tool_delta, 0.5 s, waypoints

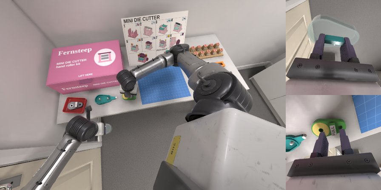R -79 615 261, 0 100 0, 99 0 -13, 30. L -225 581 37, 0 100 0, 99 0 12, 39. Base. Camera 676, 0 92 38, 100 0 0

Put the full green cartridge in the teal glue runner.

R501501531499500500500 L500500500500500500461 B500500500
